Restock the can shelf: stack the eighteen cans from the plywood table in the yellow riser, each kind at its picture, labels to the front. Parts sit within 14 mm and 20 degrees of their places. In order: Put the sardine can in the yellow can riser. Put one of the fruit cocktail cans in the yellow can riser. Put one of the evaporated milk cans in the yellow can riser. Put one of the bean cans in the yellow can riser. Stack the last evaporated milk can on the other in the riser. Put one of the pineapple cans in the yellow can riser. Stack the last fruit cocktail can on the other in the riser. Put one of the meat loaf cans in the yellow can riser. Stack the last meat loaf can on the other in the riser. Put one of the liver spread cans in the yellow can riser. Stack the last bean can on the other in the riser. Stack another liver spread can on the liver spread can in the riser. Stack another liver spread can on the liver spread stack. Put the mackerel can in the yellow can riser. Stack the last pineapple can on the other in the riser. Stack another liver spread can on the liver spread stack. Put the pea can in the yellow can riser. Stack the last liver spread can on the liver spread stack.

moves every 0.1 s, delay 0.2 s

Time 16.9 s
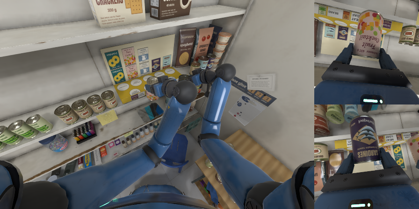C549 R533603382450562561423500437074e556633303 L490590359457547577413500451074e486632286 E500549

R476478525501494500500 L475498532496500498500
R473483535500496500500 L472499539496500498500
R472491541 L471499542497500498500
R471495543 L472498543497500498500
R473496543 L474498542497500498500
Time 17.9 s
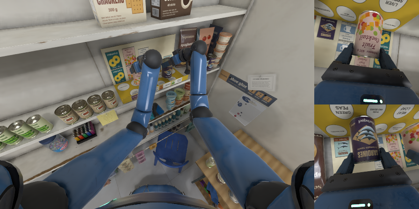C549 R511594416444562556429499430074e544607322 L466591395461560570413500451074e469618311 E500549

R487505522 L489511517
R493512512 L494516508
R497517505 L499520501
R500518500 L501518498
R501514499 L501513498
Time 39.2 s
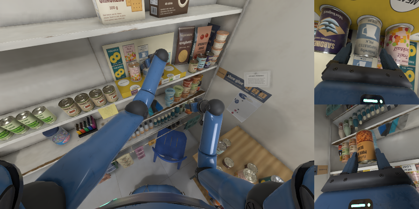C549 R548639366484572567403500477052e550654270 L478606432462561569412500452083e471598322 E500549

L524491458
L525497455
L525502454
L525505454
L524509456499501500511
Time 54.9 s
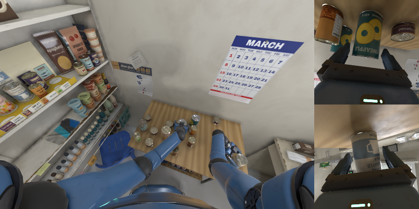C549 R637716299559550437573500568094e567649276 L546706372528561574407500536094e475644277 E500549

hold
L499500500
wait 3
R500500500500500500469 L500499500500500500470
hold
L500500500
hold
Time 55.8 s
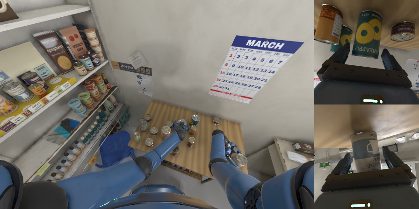C549 R637716299559550437573500568094e567649276 L546706372528561574407500536094e475644277 E500549

hold
hold
hold
hold
R499496499 L500499500
R499490499 L500498500
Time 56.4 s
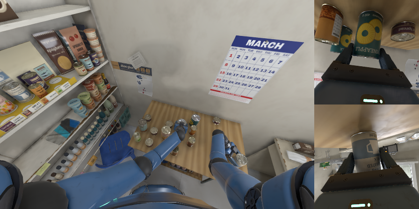C549 R637716299559550437573500568072e567649276 L546706372528561574407500536074e475644277 E500549

R500479501500499500500 L499495500
R498469502500497500500 L499492500
R494464504500494499500 L500488500
R491469505499490499500 L500486498
R488475508499486499500 L499483498
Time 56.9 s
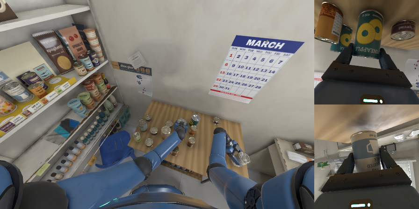C549 R636706300561551439571500571072e563652270 L546705372528562573407500536074e474644276 E500549

R486478511500483499500 L498482499
R484478513500482499500 L497480499501499500500
R483479512500481499500 L496479497
R483479513500481500500 L495477497500498499500
R483479513500481500500 L493476496500497499500
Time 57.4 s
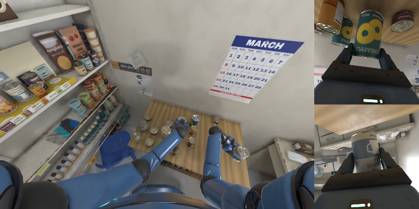C549 R629694306576550460547500588072e553657258 L545696372527562574406500535074e472646274 E500549

R483479513500481499500 L491476495501496500500
R483479512500481499500 L490478494501496500500
R483479513500481499500 L489478495501496500500
R482479513500481499500 L488478495501496500500
R481479513500481500500 L489478494501495500500
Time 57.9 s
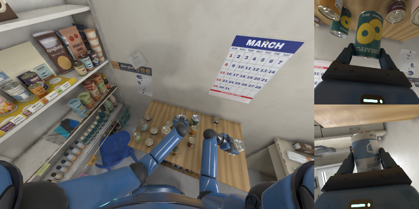C549 R620683313586551490511500599072e547659244 L541684370523562575404500529074e469648271 E500549

R481479513500481500500 L489478494501495500500
R481479513500481499500 L489479494500496499500
R481479513500481499500 L488479494500496499500
R481479512501482500500 L488478494501495500500
R480479512501481500500 L489478494501495500500
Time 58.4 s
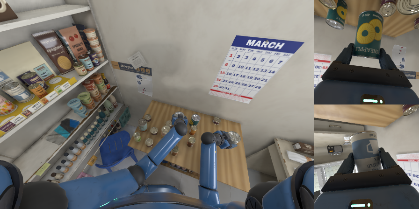C549 R610672321584550522475500597072e544658233 L535673367517562577402500521074e467650269 E500549

R480479513500481499500 L489478494501496500500
R480479513500481499500 L489478494501496500500
R479479512500481500500 L489479494500495500500
R479479512501481500500 L488479494500495500500
R479479512501481500500 L488478494501496500500
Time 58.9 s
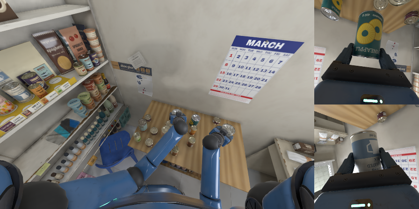C549 R599661329570550550442500581072e543657226 L528662364510562578401500513074e466651267 E500549

R479479511500481500500 L488478494501496500500
R479478511500481500500 L489478494501495500500
R478478511501481500500 L489478494501495500500
R478479511501481499500 L489478494500496500500
R478479511501481499500 L489478494500496499500
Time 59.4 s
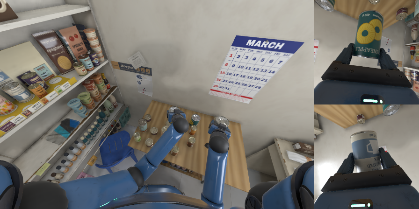C549 R588650336547551572416500555072e542657225 L522651361503562579400500504074e467650267 E500549

R478479510500481500500 L488478494501495499500
R478479510500481500500 L488479494501495500500
R478479510501481500500 L489479494500496501500
R477479509501481500500 L489478494500496500500
R478479509500481500500 L489478494501495500500
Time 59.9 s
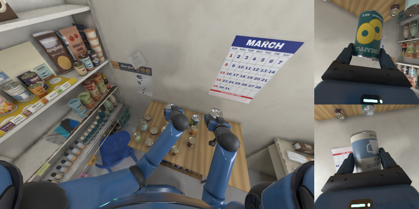C549 R576640343518550585402500521072e543658232 L516640358496562579400500495074e468649269 E500549

R478479509500481500500 L489478493501495500500
R478479508500481500500 L489479493500496500500
R477479508500481500500 L488478494500496500500
R478479508500481500500 L488478494501495500500
R478479508500481501500 L489479493501495500500
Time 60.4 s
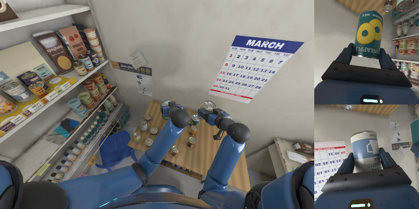C549 R564630348490550586401500488072e549658247 L510630356490562578401500488074e471647271 E500549

R478479507500481501500 L491481494501496500500
R478479507501481500500 L491482495501497500500
R478479507501481500500 L492484495500497500500
R478478506500481500500 L493486495500497500500
R480479505500482500500 L494489496501498500500
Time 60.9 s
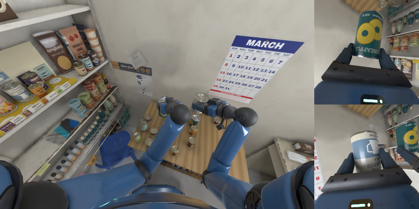C549 R551618353456550575414500450072e557655265 L504619353484562577402500480074e475645274 E500549

R482482505500484501500 L495491497501498500500
R486485503501488501500 L497492497
R491489501501492500500 L498494497
R495493500500495500500
L499497498
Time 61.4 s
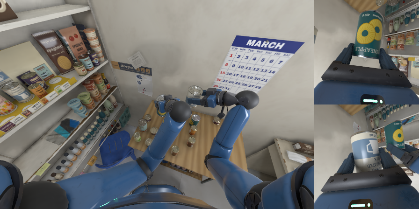C549 R542610356437550560431500428072e563647281 L502615352481562576403500476074e477643276 E500549

hold
hold
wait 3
R499498498 L500498498
hold
hold
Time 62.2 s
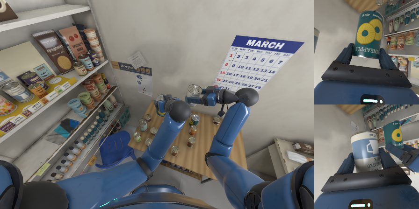C549 R541608356435550557434500425072e563646283 L502614352481562576403500476074e477643276 E500549

hold
B501502503
B503508511
R499498499501500500500 B505518523
B507527536
B509536547
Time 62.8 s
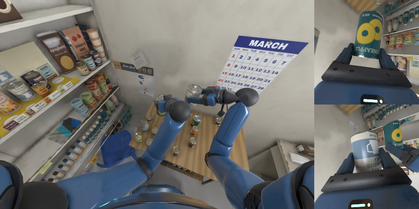C549 R540608356435550557434499425072e563646283 L501614352481561577403500476074e477643276 E500549

B511543556
B513549564
L496498498 B513553569
B513555573
B513557575
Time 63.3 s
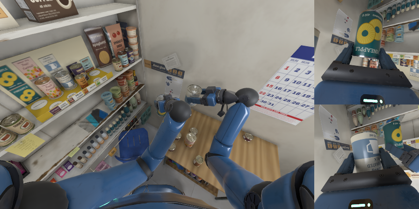C549 R541608356435550557434500425072e563646283 L502614351481562576403500476074e477643276 E500549

B513557575
B512555573
B512552570
B512547562
B511541554
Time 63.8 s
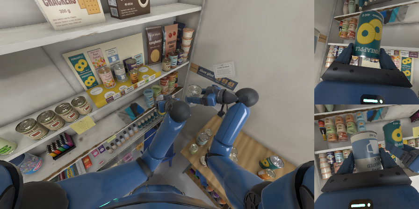C549 R541608356435550557434500425072e568646280 L502614351481562576403500476074e482643275 E500549

R504498496 B508533545
B506525535
B505516522
B503507510
hold
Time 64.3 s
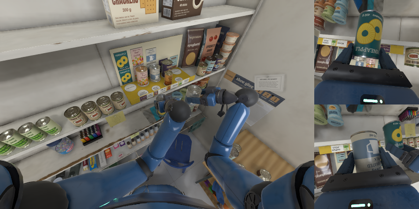C549 R541608356435551557434500425072e566646282 L502614351482562576403500476074e480643275 E500549

hold
hold
hold
hold
hold
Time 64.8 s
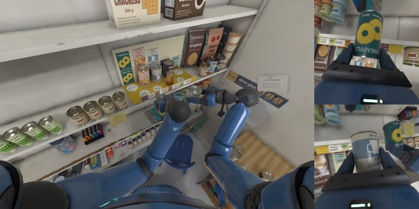C549 R541608356435550557434500425072e562646283 L501614351481562577403500476074e476643276 E500549

hold
hold
hold
R498497500500497500500 L496492497502498501500
R492494503500494500500 L487484497504496501500
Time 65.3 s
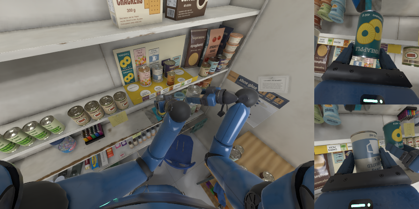C549 R541608356435550557434500425072e563646283 L502614351481562576403500476074e477643276 E500549

R484491507500490501500 L475472496507492502500
R478488511501486501500 L466464496510489503500
R477487513501483500500 L464461496510489504500
R477487513500483500500 L464462499509489504500
R478485516500485500500 L466469507506491503500
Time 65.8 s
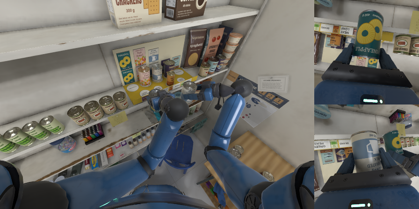C549 R534605361425550544449500414072e563642290 L490602350469552580407500464074e479641277 E500549

R477483521501488500500 L469477517503493501500
R476480528501491500500 L471487528499496499500
R475478534500495500500 L472494537496498497500
R475476538 L473498541494499497500
R476476540 L474500542494500496500
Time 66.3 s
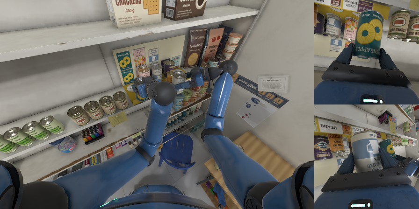C549 R522597372417550526471500404072e560629307 L474590358458547578412500452074e478636288 E500549

R477478540 L474500543494501496500
R477481539 L475499542494500497500
R477487541501501501500 L477498539496500498500
R477492542 L480499535498501498500
R478496541 L484505527499501499500
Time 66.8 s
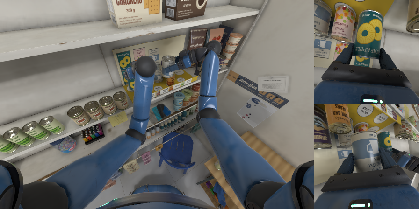C549 R508586396417550524473500404072e553610320 L459591385461560570413500451074e467626306 E500549

R479497538 L489510518500500500500
R484498530 L494517509
R488498520 L499522503
R494503512 L500520499
R498507506 L501514497
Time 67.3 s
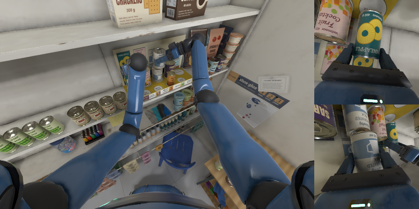C549 R496585417417550524472499404072e546590328 L452598397462562569413500452074e460624310 E500549

R501507502 L501508497
R501504499 L501505498
L501502498
R501500498
hold
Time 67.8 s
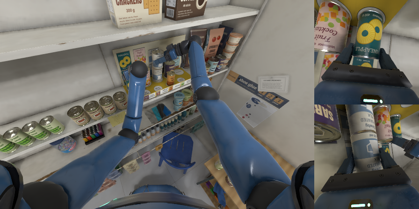C549 R495589420417550525472500404072e545586330 L452604397462561569412500452074e459629307 E500549

R500500499
R500501499500499500511 L500502499499500500511
hold
R500501499500500500500
R500501500
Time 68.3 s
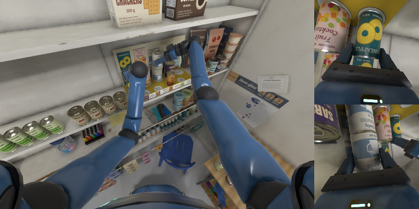C549 R495589420417550524472500404072e545585330 L452604397462561570412500452074e459629307 E500549

hold
hold
R501499499 L500499499
R504497498 L502497497
R509495497500500501500 L504496493501500500500
R518491495501500503500 L507494488502500501500
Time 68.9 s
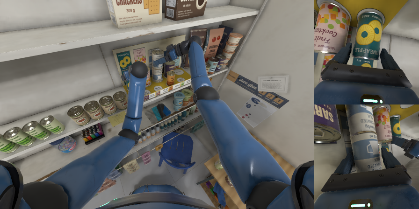C549 R495589420417550524472500404083e545586330 L452605397462561569412500452085e459629307 E500549

R526489492501500504500 L510491483503500502500
R532488486501500505500 L514488476504500502500
R533490481501500505500 L518487470504500502500
R530497472501500505500 L520491465504500503500
R526504464502500505500 L521496462505500503500
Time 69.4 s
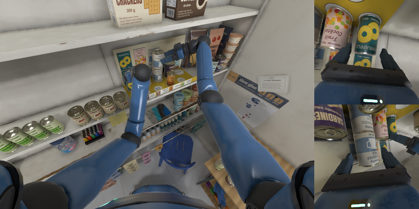C549 R506584416414545525472500404083e552591328 L457601389461558572412500452085e462631303 E500549

R525509458502499505500 L521501461505499503500
R524510456501499505497 L521504461504499503500
R524511455501499505500 L522506463504500503500
R524512455501499504500 L522508466504501502509
R525515456500500503500 L522512470503502501500
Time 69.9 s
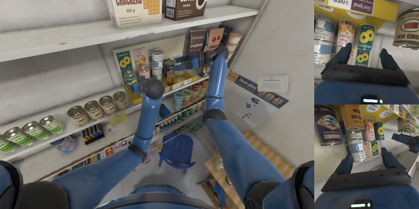C549 R521587397411536527472500404083e561613318 L468600369458549576412500452085e469639290 E500549

R525519458500500503500 L523516475502503501500
R524526462500501501500 L524521481501505501500
R523533466500502499500 L525526487499507500500
R521538471499503497500 L526531494497509499500
R520543475498503495500 L526536499496510498500
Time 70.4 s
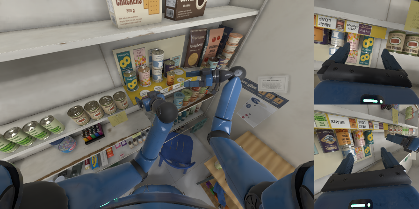C549 R534597373409531528470500405080e567632301 L480607354461544581410500457094e470647274 E500549

R520546479497504494500 L526538503495511498500
R519546480497504493500 L526539504495512498500
R519546480497504493500 L527539504495512499500
R519547480497504493500 L527539503495512499500
R520547480497504493500 L526539503495512499500
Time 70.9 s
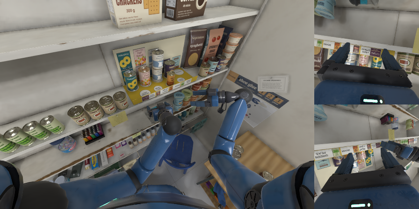C549 R544617360414539533464500407080e567645283 L493625353476550583404500472094e464652265 E500549

R520546479497504493500 L526539503495512499500
R519546479497505493500 L526538503495512499500
R519547480497505493500 L526539503495512499500
R519546480497504494500 L526539503495512500500
R520546480496504494500 L526538503494512500500
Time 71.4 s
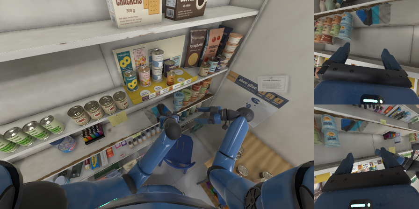C549 R555643349423551537456500410080e563653267 L508646354495558582400500494094e459654261 E500549

R520546480496505493500 L526538503494512500500
R520546479496505493500 L526538503495512500500
R520546479496505494500 L525538503496512501500
R519545480496504494500 L524536503496512501500
R517541482497504494500 L520530502496510501500
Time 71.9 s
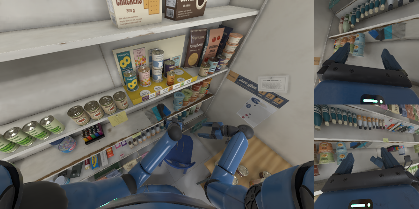C549 R566669338433562540448500414080e557657254 L523668356513566574401500517094e459654261 E500549

R514534485497504495500 L516524502496508501500
R510523489498502496500 L512516501498505500500
R506514493499501497500 L507509500499503500500
R503506496499501499500 L503504500
hold
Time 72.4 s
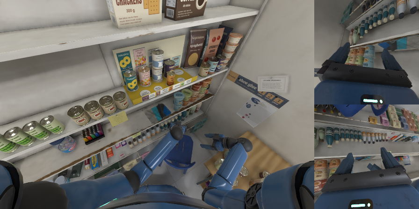C549 R575691328442571541442500418080e552658247 L534685357524571566406500534094e461653264 E500549

R500500500 L500500500
hold
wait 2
R500499501
R500499502 L499500501
hold
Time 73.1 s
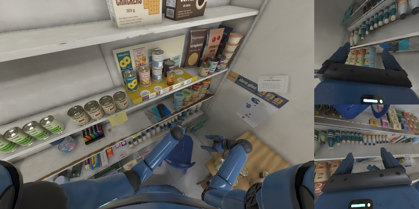C549 R576694326443572541441500419080e552658247 L535687357525572565407500536094e462653265 E500549

hold
hold
B499499497
B496496489
B492491477
B488486465
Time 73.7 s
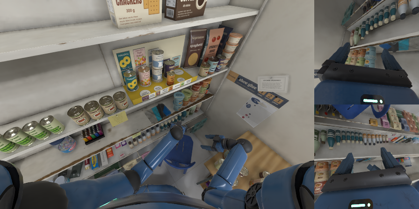C549 R576693327443572541441500419080e553658247 L535687357525572565407500536094e462653265 E500549

B484482453
B480478444
B477476436
R500499498 B475474430
B473473426
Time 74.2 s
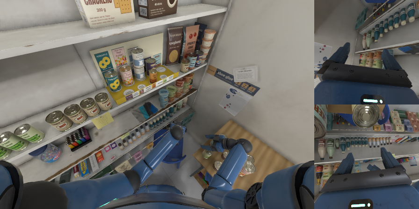C549 R576693327444572541441500419080e553658247 L535687357525572565407500536094e462653264 E500549

B473472425
B473473425
B474474428
B476475432
B478477438
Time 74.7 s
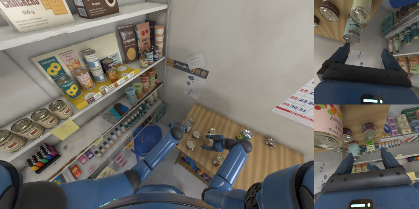C549 R576693327443572541441500419080e552658247 L535687357525572565407500536094e462653265 E500549

B481480446
B485483456
B489487467
B493492479
B497497491
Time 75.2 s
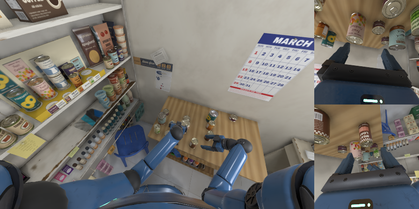C549 R576693327443571541441500419080e553658246 L534687357525572565407500536094e463653265 E500549

hold
hold
R496503502500500500500 L500502503502500499500
R495507503501500502500 L504503504505500498500
R491512506503500503500 L507506507509500497500
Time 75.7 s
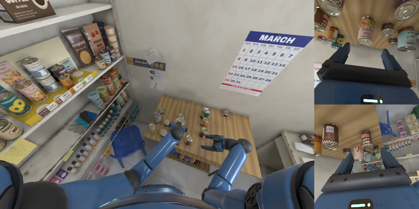C549 R576693327443572541441500419080e553658247 L535687357525572565407500536094e462653265 E500549

R487517510503500504500 L509509511513501495500
R482522513503500505500 L508511514515501494500
R479524515504500505500 L508511514515501494500
R478525515503501504500 L508510514513501495500
R480524514502501502500 L508512513511500496500
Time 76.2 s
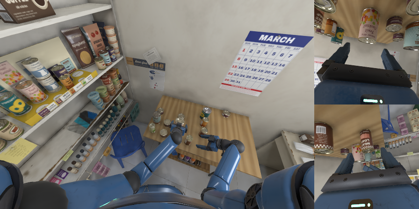C549 R570700331440567543442500419080e551658247 L537691362529559575407500536094e461653264 E500549

R484520511502500501500 L509516516509500497500
R487517508 L510520519506501497500
R490513507 L508519519503501498500
R492510506 L506516515
R494507504 L503511510
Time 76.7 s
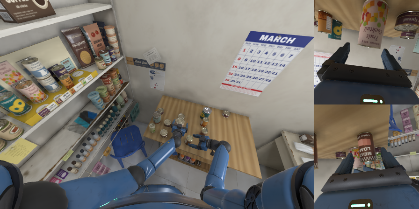C549 R560714339436562546441500419080e551658249 L543700371535538586407500538094e468649270 E500549

R496504502 L502507506
hold
L500500500
hold
hold
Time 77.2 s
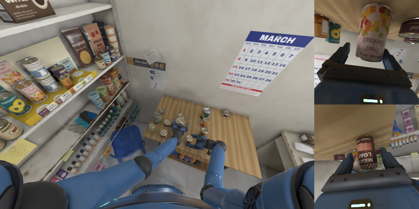C549 R557717340436562546441500419080e552658249 L546705376535537586407500538094e475643278 E500549

hold
hold
R501500500 L501500500
R502500499 L502500499
hold
hold
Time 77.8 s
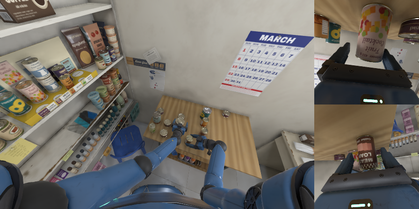C549 R557717340437562546441500419080e552658249 L546705376535538586407500538094e475643278 E500549

hold
R500499500500500500462 L500500500500500500470
hold
hold
hold
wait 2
